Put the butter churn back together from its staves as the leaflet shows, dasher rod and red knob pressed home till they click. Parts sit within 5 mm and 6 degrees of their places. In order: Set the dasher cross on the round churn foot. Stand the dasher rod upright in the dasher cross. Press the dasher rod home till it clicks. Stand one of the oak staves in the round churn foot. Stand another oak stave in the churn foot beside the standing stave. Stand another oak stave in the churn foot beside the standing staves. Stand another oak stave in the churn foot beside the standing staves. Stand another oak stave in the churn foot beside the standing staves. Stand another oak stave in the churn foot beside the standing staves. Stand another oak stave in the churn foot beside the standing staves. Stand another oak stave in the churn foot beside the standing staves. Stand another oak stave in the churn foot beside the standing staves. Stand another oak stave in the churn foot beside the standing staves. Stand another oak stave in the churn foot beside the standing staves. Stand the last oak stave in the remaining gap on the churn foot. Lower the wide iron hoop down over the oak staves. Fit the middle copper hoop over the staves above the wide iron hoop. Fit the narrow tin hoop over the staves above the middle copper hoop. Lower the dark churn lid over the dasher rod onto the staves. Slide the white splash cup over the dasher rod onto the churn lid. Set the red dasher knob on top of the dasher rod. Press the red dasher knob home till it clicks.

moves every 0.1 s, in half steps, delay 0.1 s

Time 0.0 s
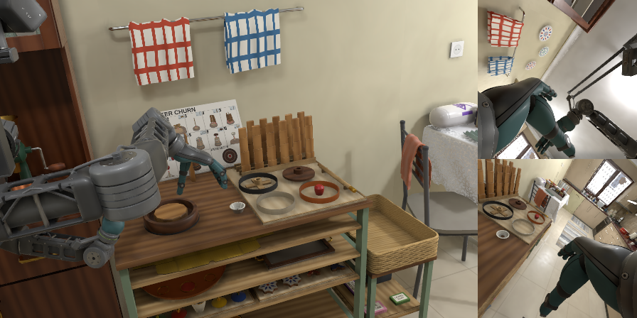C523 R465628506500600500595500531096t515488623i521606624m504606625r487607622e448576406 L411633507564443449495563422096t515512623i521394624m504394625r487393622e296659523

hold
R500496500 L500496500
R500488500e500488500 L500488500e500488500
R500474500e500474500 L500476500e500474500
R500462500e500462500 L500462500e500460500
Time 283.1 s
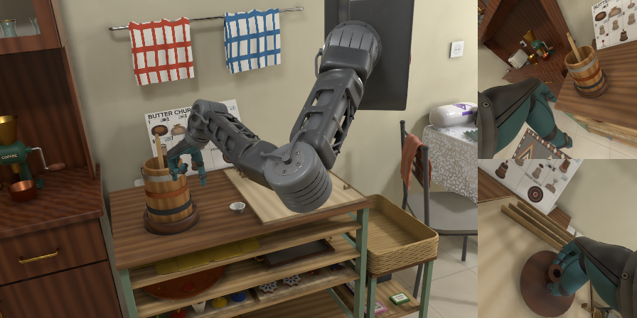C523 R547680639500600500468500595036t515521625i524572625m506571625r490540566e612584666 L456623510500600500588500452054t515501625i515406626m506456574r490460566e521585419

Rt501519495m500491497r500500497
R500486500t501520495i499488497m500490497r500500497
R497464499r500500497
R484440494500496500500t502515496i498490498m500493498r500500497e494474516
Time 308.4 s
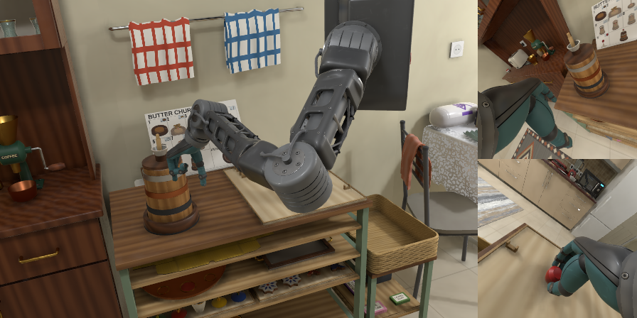C523 R560681598500600500531500405032t515522625i524569626m506568625r490540566e601581669 L456623510500600500588500452054t515501625i515406626m506456574r490460566e521585419

Rt501514497i499494498m500497498r500500497
R498486501m500496498
R496462500i499493499m500495499r500500497
R479440498500504500500r500500497
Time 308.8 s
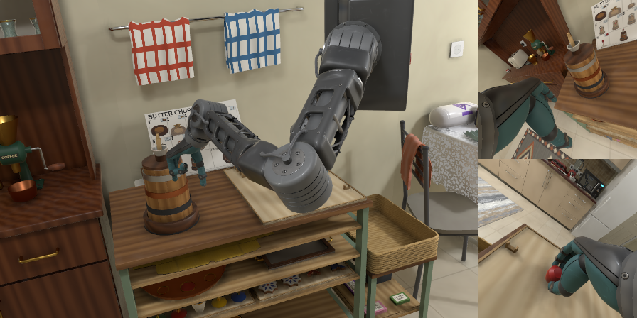C523 R560680598500600500531500405030t515524624i524569625m506569625r490540563e601581669 L456623510500600500588500452054t515501625i515406626m506456574r490460566e521585419

R456428495500510500500r500500497
R425426489500516500500m500494498r500500497
R400430487499520498500t501512498i499492498r500501497
R386434484500524500500t501513497r500501497
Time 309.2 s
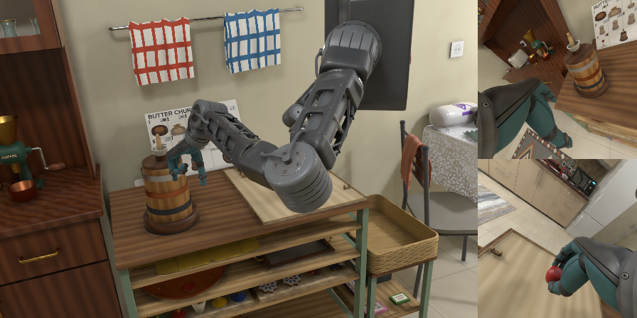C523 R549666596500600501524501403030t515524624i524568626m506568625r490540559e601577671 L456623510500600500588500452054t515501625i515406626m506456574r490460566e521585419

R382434484500524500500
R384434483498524501500t501514497r500501498
R382434484498524501500e433510488
R382434484500526500500r500501499
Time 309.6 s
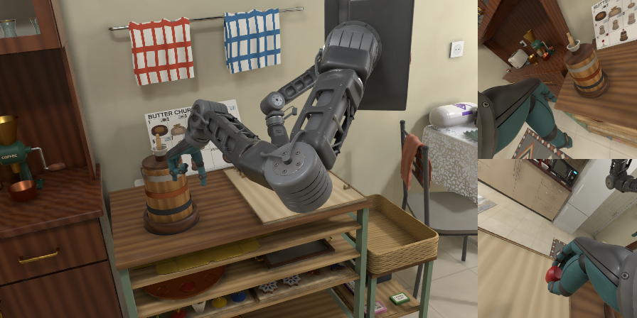C523 R526652593500600500507500400030t515524624i524568626m506568625r490542556e590580670 L456623510500600500588500452054t515501625i515406626m506456574r490460566e521585419

R382434486500526500500t502515497i499492498m500494498r500501499
R382434484500526500500
R384434483501524502500
R382434484501524502500m500493498
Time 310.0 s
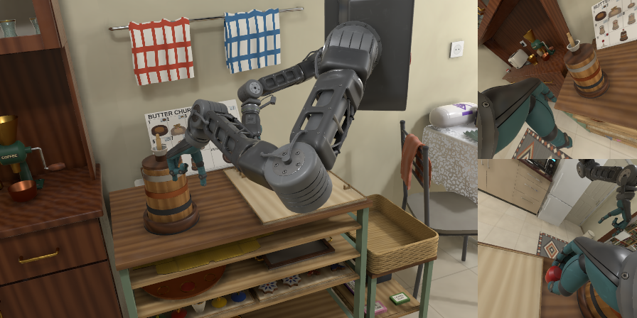C523 R502639591501600500489500401030t515524624i524568626m506568625r490543555e576581666 L456623510500600500588500452054t515501625i515406626m506456574r490460566e521585419

R384436485500524500500t501516496
R382434486500526500500i499491497e419482465
R384434483501526502500
R382434484501524502500
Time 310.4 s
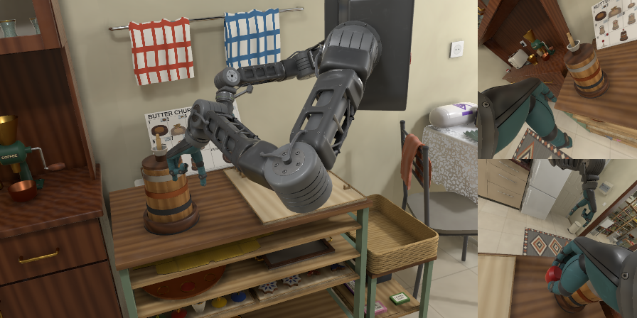C523 R478625588501600500472500404029t515524624i524568625m506568625r490543555e559580659 L456623510500600500588500452054t515501625i515406626m506456574r490460566e521585419

R384436483501524502500
R384434483501524502500
R384434485501526502500
R382438486500526500500
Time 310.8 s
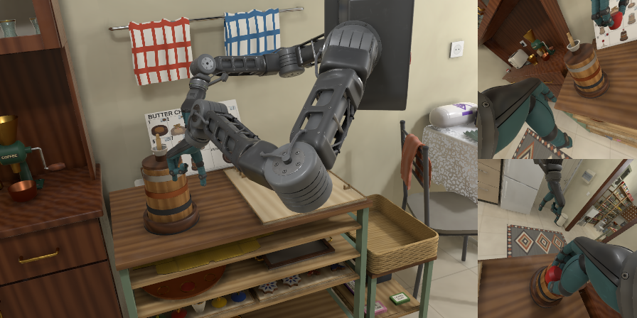C523 R454612585501600500456500410029t515524624i524568625m506568625r490543555e543575649 L456623510500600500588500452054t515501625i515406626m506456574r490460566e521585419

R382440484501526502500e424446426
R384450483501524502500e432444419
R391462486501522502500e439444411
R407476488501520502500
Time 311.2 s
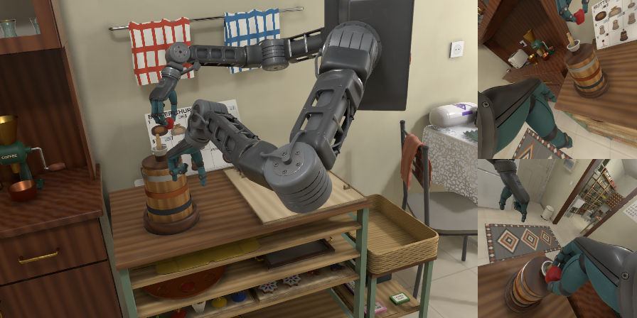C523 R430601582501600500441500419029t515524624i524568625m506568625r490543555e527565634 L456623510500600500588500452054t515501625i515406626m506456574r490460566e521585419

R426484491501516502500
R452494495501510502500
hold
R494502501
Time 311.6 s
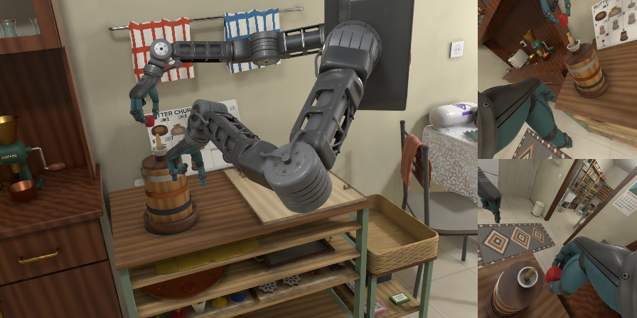C523 R418598580501600499434500425029t515524624i524568625m506568625r490543555e518556617 L456623510500600500588500452054t515501625i515406626m506456574r490460566e521585419

hold
R500500500501500502500t503516496
R500500500
hold
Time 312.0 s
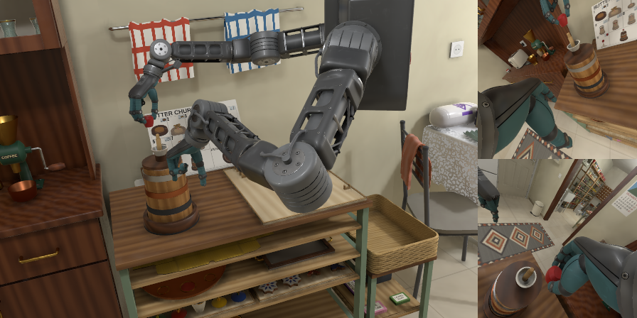C523 R417598580500600500434500425029t515524624i524568625m506568625r490543555e518556617 L456623510500600500588500452054t515501625i515406626m506456574r490460566e521585419

hold
hold
R516502482501500502500
R533506466502500504500
R541514458502500504500
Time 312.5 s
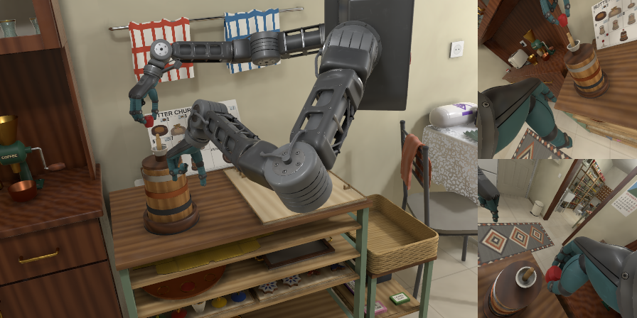C523 R417598580500600500434500425029t516524624i524568625m506568625r490543555e519557618 L456623510500600500588500452054t515501625i515406626m506456574r490460566e521585419

R533518466
R519518479499500503500
R508520492
R502518499t500516496
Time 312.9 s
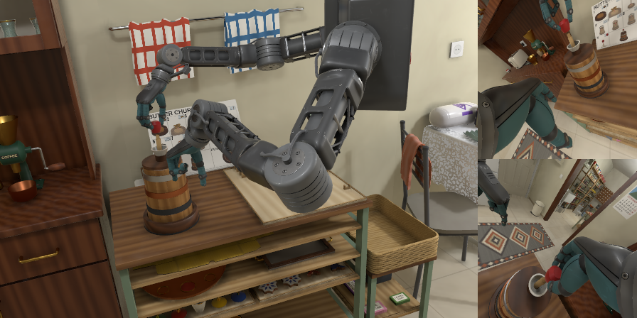C523 R424601572497600501434499425029t516524624i524568625m506568625r490543555e522562625 L456623510500600500588500452054t515501625i515406626m506456574r490460566e521585419

R500516500
R500516500
R500514500
R500508500
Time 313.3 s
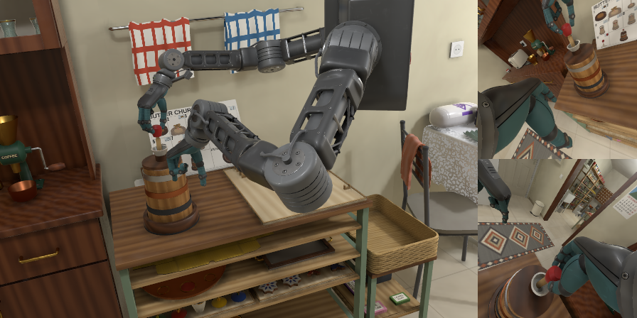C523 R425605572497600501434498425029t515524624i524568625m506568625r490543555e523564625 L456623510500600500588500452054t515501625i515406626m506456574r490460566e521585419

hold
hold
Rt501512498i499494499m500495498
R500498500t500504499i500498499m500498499
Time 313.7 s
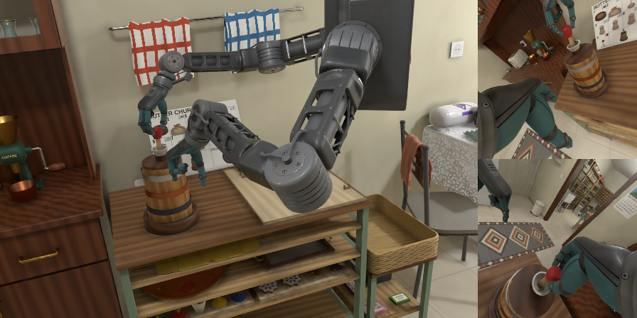C523 R425606572497600501434498425029t515524624i524568625m506568625r490543555e523565625 L456623510500600500588500452054t515501625i515406626m506456574r490460566e521585419

Rt500499500i500501500m500501500
Rt500497500i500503500m500503500
Rt500495500i500505500m500505500
R500498500t500488500i500513500m500514500r500498505
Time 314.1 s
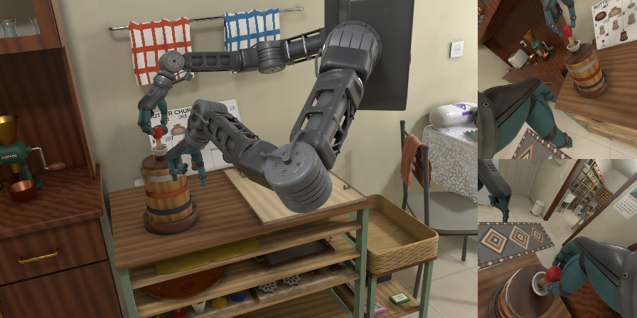C523 R425606572497600501434498425033t515522625i524570625m506570625r490543555e523565625 L456623510500600500588500452054t515501625i515406626m506456574r490460566e521585419

R500488500t500491500i500511500m500511500r500499505
R500476500r500499505
R500468500t500499500i499501500m500501500r500499506
R500470500
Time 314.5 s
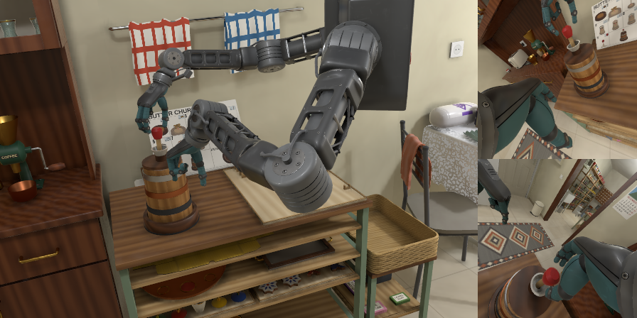C523 R425602572497600501434498425056t515512625i524582625m507582625r490541561e523564625 L456623510500600500588500452054t515501625i515406626m506456574r490460566e521585419

R500480500r500499504
hold
Rr500500501
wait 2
Rt504503500i501504500m500501500
Rt530518498i501520498m500512502r500499506
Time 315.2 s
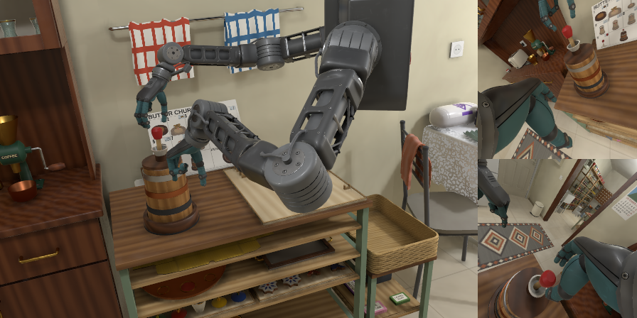C523 R425599572497600501434498425056t515511625i523581625m507582625r490540566e522562625 L456623510500600500588500452054t515501625i515406626m506456574r490460566e521585419

Rt550541486i502540489m499537499r498508533
Rt547561468i502546481m498556486r495550553
Rt517568456i502538476m498549480r491594530
Rt486555461i501520484r492593494
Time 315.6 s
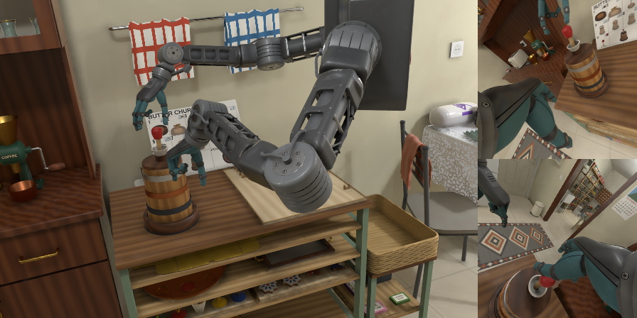C523 R425599572497600501434498425056t567550611i526621615m506621624r488551605e522562625 L456623510500600500588500452054t515501625i515406626m506456574r490460566e521585419

Rt482530479i500509491m499511491r499554476
Rt489511493i500504496m500507493
Rt497503498m500506494r502504495
R498508496495500504500t499501500i500501499
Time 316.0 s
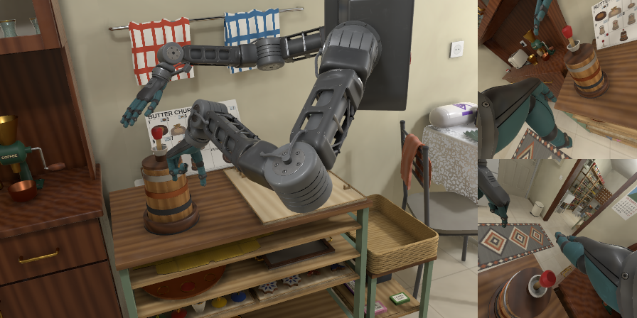C523 R425599572497600501434498425028t557603574i527642599m504649607r482643600e522562625 L456623510500600500588500452054t515501625i515406626m506456574r490460566e521585419

R496522491485500511500t499500501i500500499e514524518
R494542485470500522500
R492558482459500531500
R494566481457500532500t499500500
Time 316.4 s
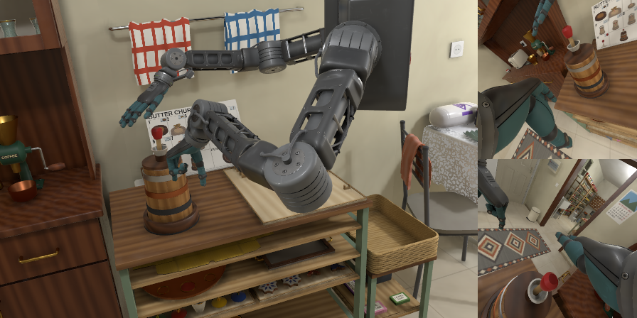C523 R423603570489599491434486426030t556604574i527643597m504654602r483645597e525567628 L456623510500600500588500452054t515501625i515406626m506456574r490460566e521585419

R495564483465500529500
R495558489474500520500
R498554495485500511500t501500500
R498540496
